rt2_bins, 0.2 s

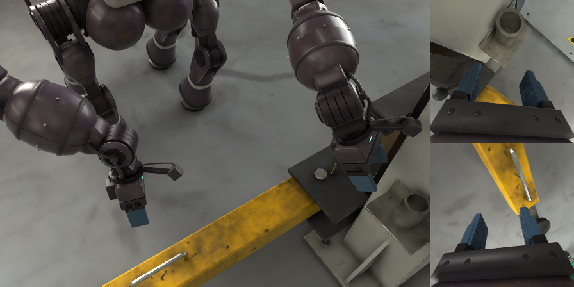R 615 -245 322, 33 -7 -94, 89 -31 33, 56. L 854 172 446, 51 28 -81, 48 -88 0, 66. Camera 1057 -326 1109, -51 33 -79, 54 84 0

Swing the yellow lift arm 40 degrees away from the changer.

0 151 138 114 124 122 155 103 138 131 127 129 124 131 76
